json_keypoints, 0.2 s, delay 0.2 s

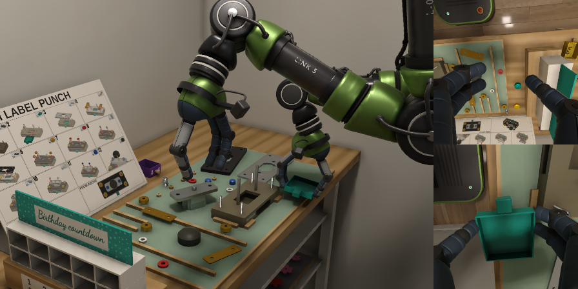R 317 -106 51, 13 4 -99, 99 9 13, 66, tips 0 -42 145, 12 42 146, -12 42 146. L 329 329 266, 0 0 -100, 17 98 0, 49, tips 0 34 145, 12 -33 147, -12 -33 147. Base. Camera -110 1019 630, 48 -80 -37, -85 -52 2
{"right": {"points": [301.8, -110.5, 170.3, 274.2, -109.4, 45.8, 359.6, -101.7, 56.9], "thumb": [0.0, -41.7, 144.8], "index": [11.5, 41.8, 146.4], "middle": [-11.5, 41.8, 146.4]}, "left": {"points": [329.4, 328.9, 386.0, 335.3, 362.8, 265.9, 323.3, 294.4, 266.1], "thumb": [0.0, 34.0, 145.4], "index": [11.5, -32.6, 146.8], "middle": [-11.5, -32.6, 146.8]}, "base": [0.0, 0.0, 0.000]}

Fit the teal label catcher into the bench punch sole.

{"right": {"points": [289.2, -78.1, 172.4, 279.3, -89.2, 48.1, 331.7, -42.1, 60.2], "thumb": [0.0, -24.7, 142.1], "index": [11.5, 27.3, 144.5], "middle": [-11.5, 27.2, 144.5]}, "left": {"points": [329.5, 328.8, 386.0, 335.7, 362.9, 265.9, 323.6, 294.0, 266.1], "thumb": [0.0, 33.6, 145.5], "index": [11.5, -33.0, 146.8], "middle": [-11.5, -33.0, 146.8]}}
